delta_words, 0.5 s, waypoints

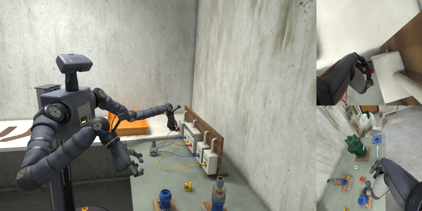R -47 433 696, 73 60 32, 11 37 -92, 13, tips 17 27 106, 17 67 108, 6 43 74, -10 40 66, -21 39 60. L 178 683 1645, 50 72 -48, 23 -64 -73, 1, tips 16 -35 105, 19 -57 108, 7 -45 62, -10 -43 56, -22 -42 51. Base. Camera 748, 0 27 96, 100 -2 0

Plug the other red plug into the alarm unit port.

R right 1 down 1 tipaway 0 open 1t500500500i500500500m500500500r500500500l500500500 L right 17 up 4 cw 1 tipright 1 close 1t504481489i504520486m500500500r500500500l501501501 B500500500
